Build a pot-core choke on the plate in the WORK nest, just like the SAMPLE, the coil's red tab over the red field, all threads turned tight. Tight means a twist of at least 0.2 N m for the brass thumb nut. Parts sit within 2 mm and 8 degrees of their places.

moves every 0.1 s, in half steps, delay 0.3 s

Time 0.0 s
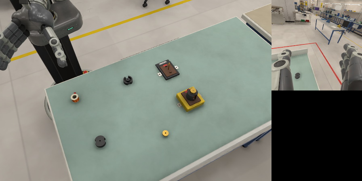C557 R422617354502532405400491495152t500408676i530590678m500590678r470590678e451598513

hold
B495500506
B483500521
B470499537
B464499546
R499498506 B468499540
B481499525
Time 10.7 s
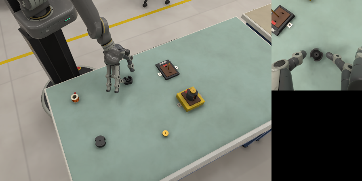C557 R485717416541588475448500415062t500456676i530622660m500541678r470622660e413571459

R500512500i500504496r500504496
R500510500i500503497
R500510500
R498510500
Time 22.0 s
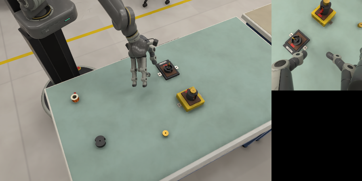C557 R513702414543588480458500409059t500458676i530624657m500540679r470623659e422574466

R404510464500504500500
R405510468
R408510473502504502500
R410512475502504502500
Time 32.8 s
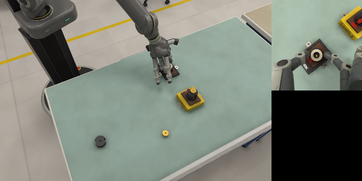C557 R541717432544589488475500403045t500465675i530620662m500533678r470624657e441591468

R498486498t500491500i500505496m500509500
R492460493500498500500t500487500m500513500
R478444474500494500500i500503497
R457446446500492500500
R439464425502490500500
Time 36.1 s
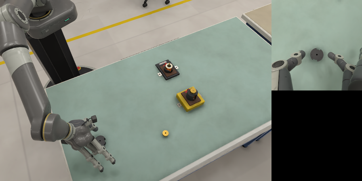C557 R456717331541589519543500410070t500452675i530624657m500545678r470625657e388622402

R500528498t500503500i500500501m500495500r500499500
R500532500t500512499i500495504m500485498r500497503
R500526500t500498500i500502498m500505501r500503498
R500516500
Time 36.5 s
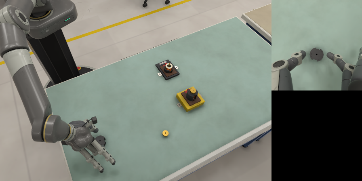C557 R456721331541589519543500410057t500457675i530623658m500538677r470622659e389624401

R500508500i500503497
Ri500505496
hold
Ri500503497
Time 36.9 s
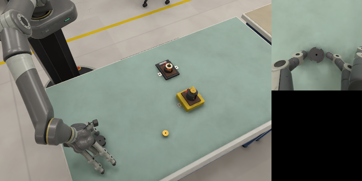C557 R456725331541589519543500410062t500456675i530621660m500541678r470624658e389627401

Rt500504500i500503497m500496500
Rt500512500m500488500
Rm500488500
Rt500511500m500489500
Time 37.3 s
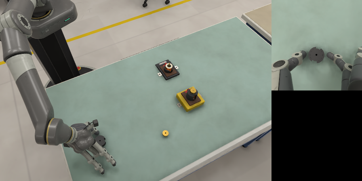C557 R456725331541589519543500410063t500456675i530621660m500542678r470624658e389627401

Rt500503499i500503497m500493498r500499500
Rt500511497i500500499m500479493r500496503
Rt500520494i500497503m500467487r500493506
Rt500523493i500494504m500466487r500493505
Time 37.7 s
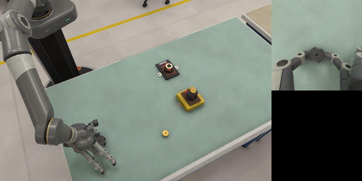C557 R456725331541589519543500410046t500464676i530620661m500534679r470624658e389626401

Rt500525492i500494504m500465486r500494504
Ri500493505r500495503
Ri500492505m500464486r500498501
Ri500492505
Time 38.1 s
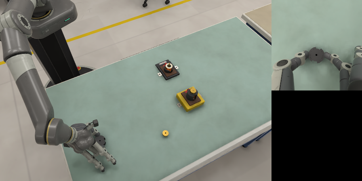C557 R456725331541589519543500410043t500465675i530614666m500531677r470612667e389627401

hold
R501498504i500494503r500502499
R512482516502502500500
R525468531502506500500i500495502
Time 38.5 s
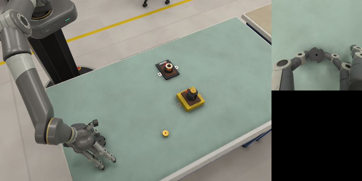C557 R456725331541589518543499410043t500465675i530605672m500531677r470606671e389626401

R543462554500512500500i500495502r500501499e497430523
R557466573500518502500i500495502
R565474580500524502500
R567480582500526500500r500498501
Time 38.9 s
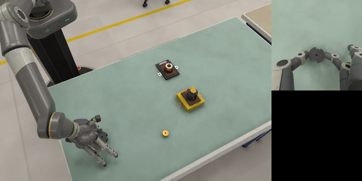C557 R460721335542589518539500408043t500465675i530599674m500531677r470608670e389621402

R565484582500528500500r500496502
R565484582500530500500
R567486583500532500500r500496502
R567486583500534500500r500496502
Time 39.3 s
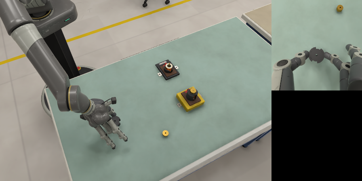C557 R474716353544589509522500402043t500465675i530595676m500531677r470606671e391603411

R567486583500536500500
R565486580500536500500r500496502
R565486580500536502500
R564486578500536502500e562472578
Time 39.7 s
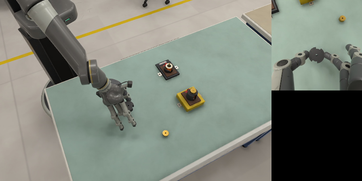C557 R491712373545589496492500400043t500465675i530595676m500531677r470601674e403588427

R564486578500534500500r500497501e558478575
R561488575500532502500e559484581
R561488575498532502500e560492587
R562490577498532500500r500498501e559498590
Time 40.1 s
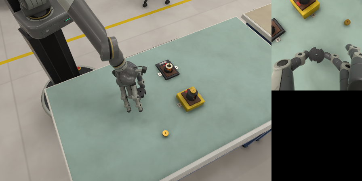C557 R503710388542590486468501405043t500465675i530595676m500531677r470598675e413583439

R564486578500532500500e557502592
R567484580500530500500e555508590
R569488583498528502500e552516589
R569492583498528502500e553524591
